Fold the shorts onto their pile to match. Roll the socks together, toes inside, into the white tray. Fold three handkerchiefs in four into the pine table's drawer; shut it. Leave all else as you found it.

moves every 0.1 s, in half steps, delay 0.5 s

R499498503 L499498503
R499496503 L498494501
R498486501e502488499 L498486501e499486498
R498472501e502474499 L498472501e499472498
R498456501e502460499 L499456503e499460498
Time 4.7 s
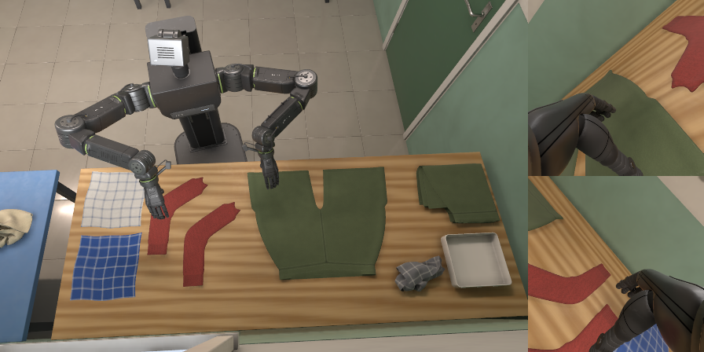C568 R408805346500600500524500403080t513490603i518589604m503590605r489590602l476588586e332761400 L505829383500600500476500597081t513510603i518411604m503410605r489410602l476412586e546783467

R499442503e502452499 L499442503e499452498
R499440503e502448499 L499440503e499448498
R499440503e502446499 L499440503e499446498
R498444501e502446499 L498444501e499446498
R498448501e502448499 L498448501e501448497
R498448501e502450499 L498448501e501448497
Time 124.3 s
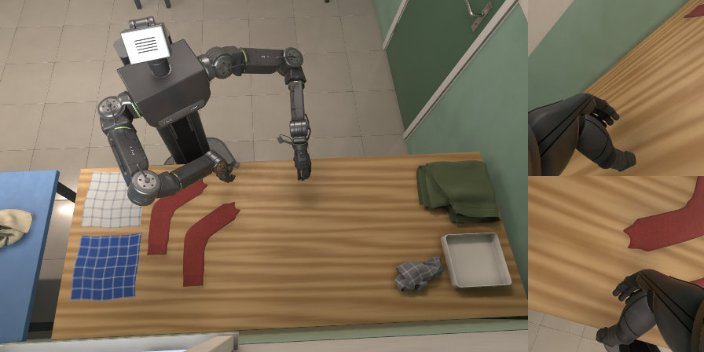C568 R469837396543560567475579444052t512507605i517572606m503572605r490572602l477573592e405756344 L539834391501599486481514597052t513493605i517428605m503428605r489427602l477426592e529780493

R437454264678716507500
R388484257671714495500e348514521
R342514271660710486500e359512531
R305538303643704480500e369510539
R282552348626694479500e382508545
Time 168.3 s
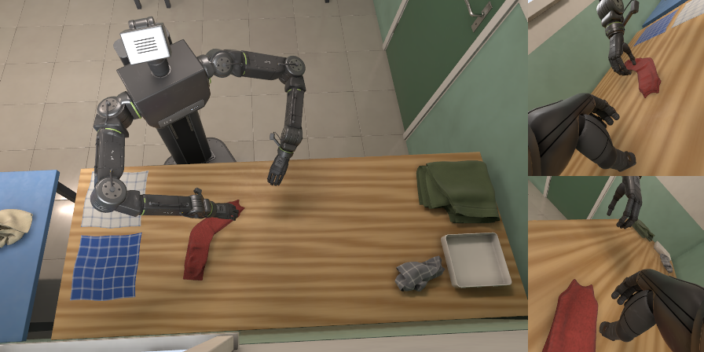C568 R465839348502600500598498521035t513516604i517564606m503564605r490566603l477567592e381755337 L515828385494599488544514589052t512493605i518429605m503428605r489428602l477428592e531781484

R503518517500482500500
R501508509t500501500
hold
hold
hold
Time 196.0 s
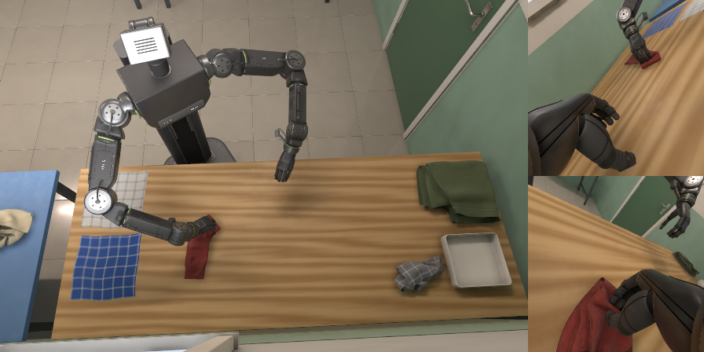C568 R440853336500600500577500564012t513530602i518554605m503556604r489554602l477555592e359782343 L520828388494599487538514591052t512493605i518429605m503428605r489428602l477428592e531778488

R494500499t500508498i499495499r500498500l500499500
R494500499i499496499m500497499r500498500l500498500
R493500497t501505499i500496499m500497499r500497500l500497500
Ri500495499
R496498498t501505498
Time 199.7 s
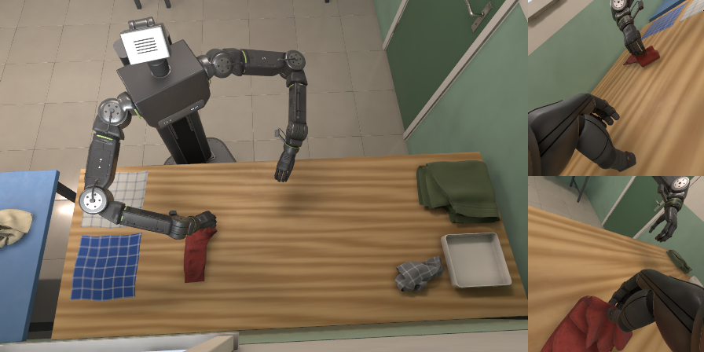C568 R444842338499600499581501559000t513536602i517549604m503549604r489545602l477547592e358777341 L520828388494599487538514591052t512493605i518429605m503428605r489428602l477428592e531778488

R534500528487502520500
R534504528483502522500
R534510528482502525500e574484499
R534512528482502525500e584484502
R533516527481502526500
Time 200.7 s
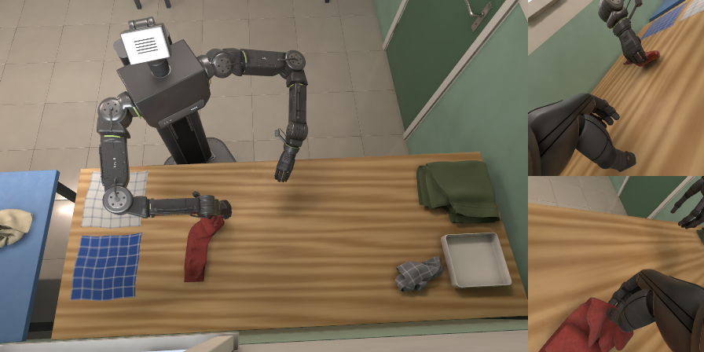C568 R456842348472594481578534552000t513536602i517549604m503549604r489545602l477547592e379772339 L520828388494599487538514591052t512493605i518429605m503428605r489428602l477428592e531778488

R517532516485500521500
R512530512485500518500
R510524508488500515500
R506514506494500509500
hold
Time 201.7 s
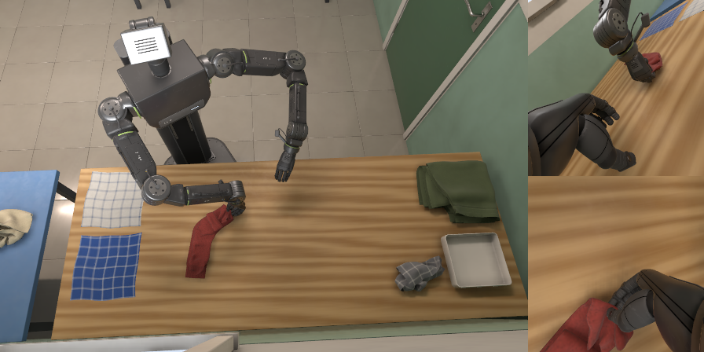C568 R465853354444574463562567541000t513536602i517549604m503549604r489545602l477547592e408775349 L520828388494599487538514591052t512493605i518429605m503428605r489428602l477428592e531778488

R498498501502500496500
R498496501503500493500t501504499i500496499m500498500r500501500l500501500
R497496499505500492500t500496501i501501500m500502500r500505500l500505500
R497496499506500491500t500491503i501504501m500504501r500508500l499507500
R497498499507500489500t500490502l500507500
R498498501507500489500t500490502i500506501m500505501r500507500l500506500
R498498501507500489500t500496500i500502500m500502500r500503500l501503500
R499496503509500488500t500495500i500504500m500504500r500505500l500505500
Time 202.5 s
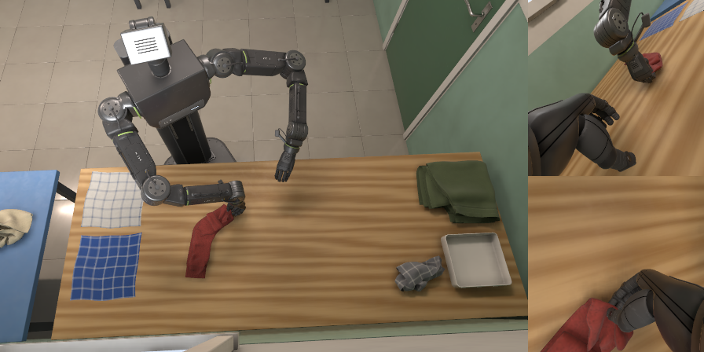C568 R465853355446576464564565542001t513535602i517549604m503549605r489545602l477547592e408775349 L520828388494599487538514591052t512493605i518429605m503428605r489428602l477428592e531778488

R499496503509500485500t500499500i500501500m500501500r500501500l500502500
R502498503512500481500t500495500i500505500m500505500r500504500l500505500
R503498505516500476500t500498500i500502500m500502500r500502500l500502500
R507500507519500470500t500495500i500505500m500505500r500505500l500504500
R507500507521500466500t500498500i500502500m500502500r500502500l500501500e453516489
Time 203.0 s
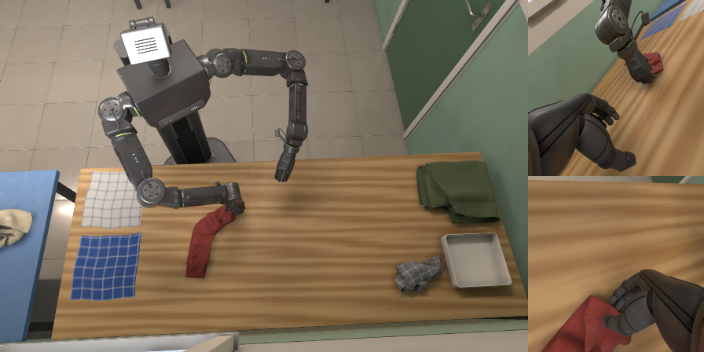C568 R465853355452582468568558545017t513525605i518554605m503554605r489555602l477556592e404776347 L520828388494599487538514591052t512493605i518429605m503428605r489428602l477428592e531778488

R506492506523500465500t500496500i500504500m500504500r500504500l500504500
R498484501523500465500t500498500i500502500m500502500r500502500l500502499
R493460497521500469500t500497500i500503500m500503500r500503500l500503499
R490444495518500472500
R485448491514498477500t500498500l500502500
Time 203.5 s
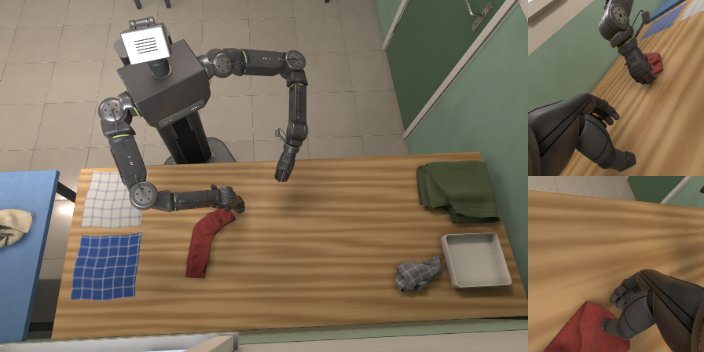C568 R467853356466591477576541550027t513520604i518559605m503559605r489560602l477561592e397778345 L520828388494599487538514591052t512493605i518429605m503428605r489428602l477428592e531778488

R478464488511496484500i500501500m500501500r500501500
R470480481509496488500t500499500
R461488475506496491500t500499500i500501500l500501500
R451490467506496491500
R442492463506496494500t500499500m500501500r500501500
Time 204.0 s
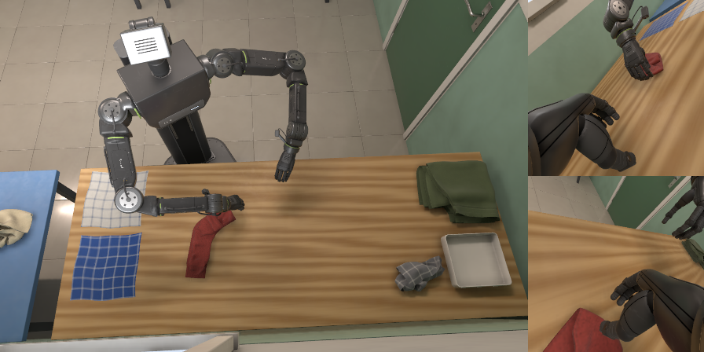C568 R468847356488599492583515554034t513516604i518563605m503563605r489563602l477565591e385780342 L520828388494599487538514591052t512493605i518429605m503428605r489428602l477428592e531778488

R437492459506496494500
R433494457504496495500t500499500e443492500
R435494456504496495500
R435496456504496495500i500501500l500501500
R440496460
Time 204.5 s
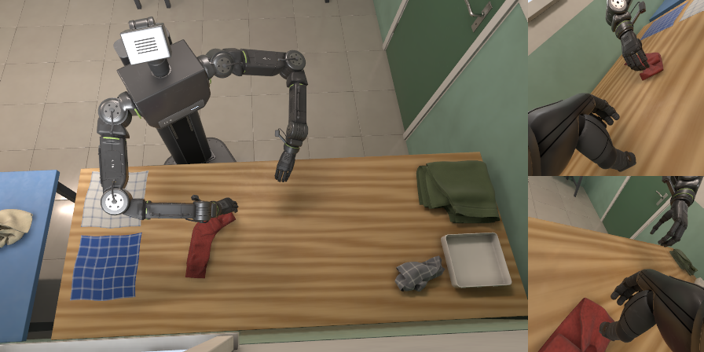C568 R461843351497600497582504557036t513515604i518564605m503564605r489564602l477566591e374780341 L520828388494599487538514591052t512493605i518429605m503428605r489428602l477428592e531778488

R445496464502498496500t500499500
R455496469
R464498475
R477498486502500499500
hold
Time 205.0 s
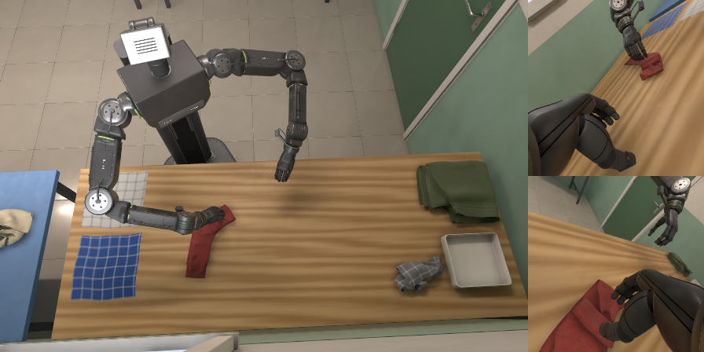C568 R448842342501600501580499560037t512514604i518564605m503564606r489565602l477567591e362779341 L520828388494599487538514591052t512493605i518429605m503428605r489428602l477428592e531778488

hold
hold
hold
R497508499t500503500i500498500m500499500r500499500l500498500
R496518498501502497500t501508499i500496499m500497499r500497500l500497500
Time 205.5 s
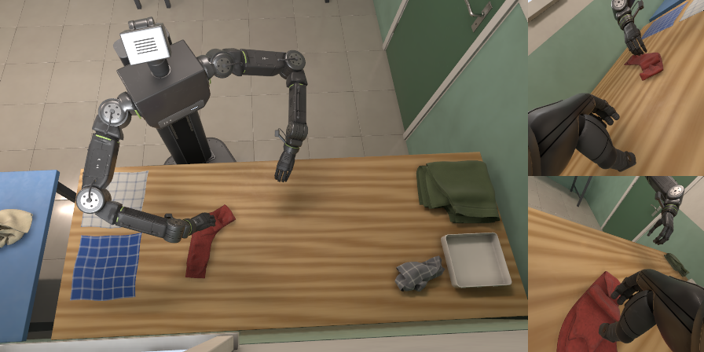C568 R440841336503600502580497560038t512514604i518565605m503564606r489565602l477567591e354778342 L520828388494599487538514591052t512493605i518429605m503428605r489428602l477428592e531778488

R496530498502504496500t500501500i500499500m500499500
R496534498503504493500t500505500i500497500m500498500r500496500l500496500
R498534497503504493500t500500501i500499500m500498500r500498500
R496532498503504493500t500502500i500499500m500499500
R497528499t500508498i500496499m500497499
R498524501t500502499i500499500m500499500
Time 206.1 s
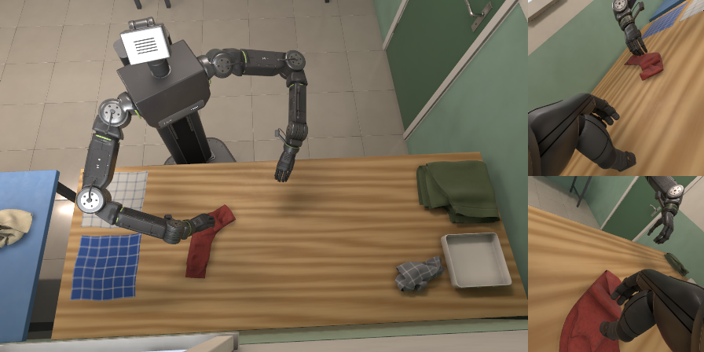C568 R440843336503600503580496560032t513518604i518562605m503563605r489563602l477565591e354779343 L520828388494599487538514591052t512493605i518429605m503428605r489428602l477428592e531778488

R501518502t500506499i500497500m500498500e512504500
R501518502500500500500t500496501i500501501
R499516503t500496501
R499514503
R499510503
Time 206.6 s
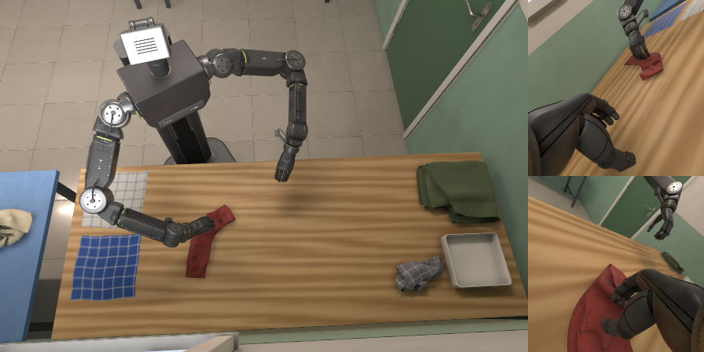C568 R439850335507600505581491558025t513522604i518560605m503561605r489561602l477562591e354784344 L520828388494599487538514591052t512493605i518429605m503428605r489428602l477428592e531778488

R499508503
R498506501
Rm500501500
Rt500498500
hold
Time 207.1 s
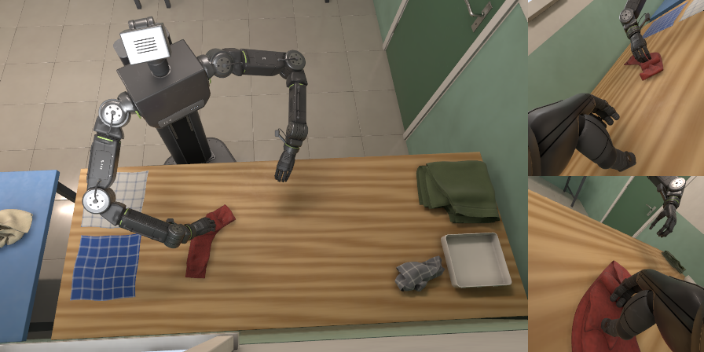C568 R440854336507600505581491558027t513520604i518560606m503559605r489561602l477562591e356785345 L520828388494599487538514591052t512493605i518429605m503428605r489428602l477428592e531778488

hold
Rt500502500i500498499r500495500l500496500
Rt501508499i500495499m500498500r500493500l500494500
Rt501513497i499492498m500497499
Rt501513497m500496499
Rt501510497i500494499m500496499r500498500l500498500
R497500499t501505499l500498500
Rt500503500i500496500m500497500r500498500l500497500
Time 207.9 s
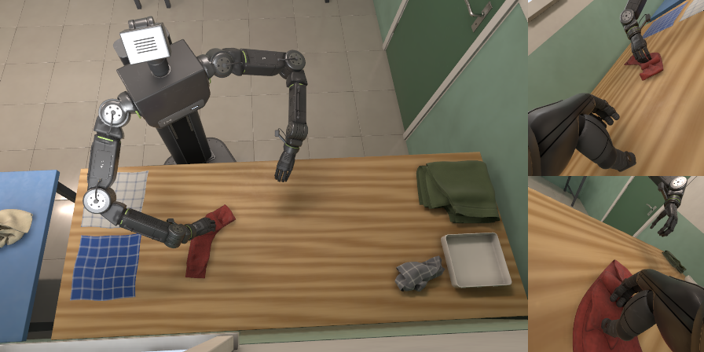C568 R440854336507600505581492558026t512520604i518559605m503560605r489558602l476560592e356785345 L520828388494599487538514591052t512493605i518429605m503428605r489428602l477428592e531778488

Rr500497500
R496500500t500503499i500496499m500497500l501497500
R494500499t500502500r500497500l501497500
R494500499t500504499i500496499m500497500r500497500
R494500499
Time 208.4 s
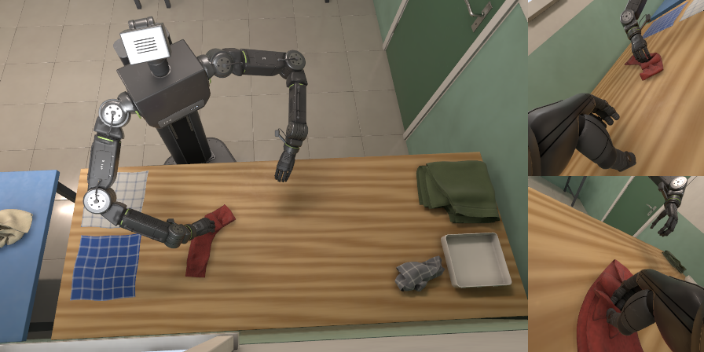C568 R440855336507600505581491558006t514534601i518551604m503554604r489553602l476554591e356785345 L520828388494599487538514591052t512493605i518429605m503428605r489428602l477428592e531778488

R494500499t501504499i500495499m500498500l500498500
R494500499t501505499m500498500r500498500
R494500499
R494500499i499494498m500498499l500498500
R494500499t500506497m500497499r500498500
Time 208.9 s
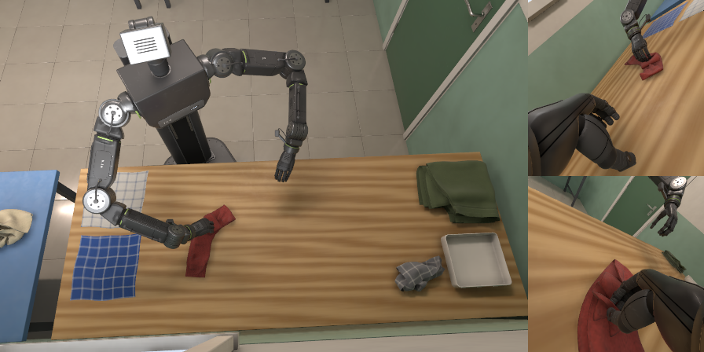C568 R439855335507600505581491558002t513536601i518549604m503551604r489549602l477550591e356785345 L520828388494599487538514591052t512493605i518429605m503428605r489428602l477428592e531778488

R494500499
R494500499t501506498i500493498
R494500499
hold
Rr500499500l500499500
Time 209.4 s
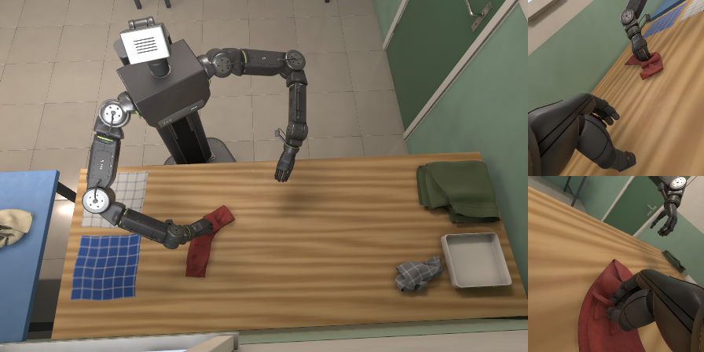C568 R438855335507600505581491558000t513536602i517549604m503550604r489547602l477548592e355785345 L520828388494599487538514591052t512493605i518429605m503428605r489428602l477428592e531778488

hold
Ri499492498m500498500
R497500499
Rt501507498
Rt501507497i500492497m501497499r501499500l500499500
Rt501508497r501498500
